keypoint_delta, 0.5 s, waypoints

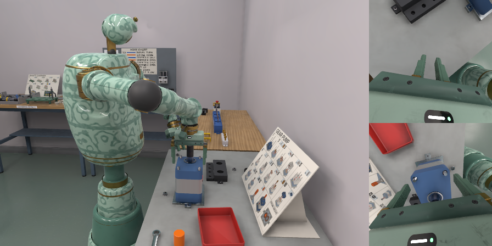R 19 437 958, -1 100 0, -100 -1 7, 110. L -16 543 1351, 32 85 -42, -80 1 -60, 24. Base. Camera 621, 0 28 96, 100 0 0

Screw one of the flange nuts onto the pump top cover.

R490443462 L508487512456529549466530563 B500500500
